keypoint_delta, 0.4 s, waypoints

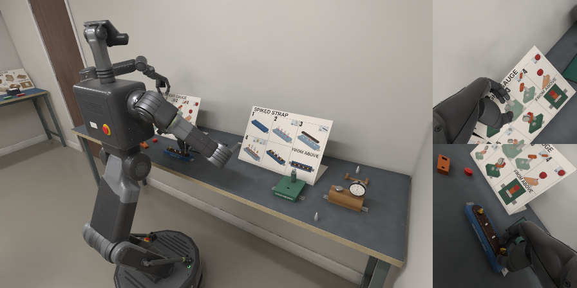R -225 658 1214, 1 100 1, 10 -1 99, 22, tips 15 28 125, 24 65 125, 6 65 125, -10 40 62, -21 39 57. L -364 396 1543, 0 100 0, -78 0 -62, 25, tips 15 -27 124, 24 -67 126, 6 -66 125, -10 -40 66, -21 -39 60. Base. Camera 699, -3 45 89, 100 7 0

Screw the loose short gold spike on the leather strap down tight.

R502500499533500507462500493t500499500i500500500m500501500r500500503l500500502 L500501500504499503497499498t500500500i500500500m500500500r500500500l500500500
